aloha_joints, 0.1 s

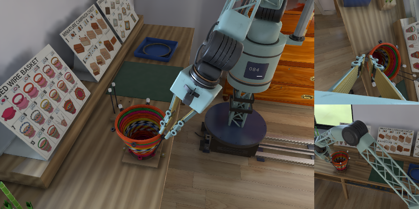R joints 19 48 77 -28 47 23, 929 -423 229, 7 -39 -92, -41 -85 33, 13. Torso joints 162. Base. Camera 1506 -341 859, -74 -15 -66, -20 98 0
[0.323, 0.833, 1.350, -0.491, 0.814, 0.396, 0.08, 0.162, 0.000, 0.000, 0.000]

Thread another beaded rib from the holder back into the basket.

[0.324, 0.836, 1.348, -0.493, 0.814, 0.397, 0.00, 0.162, 0.000, 0.000, 0.000]
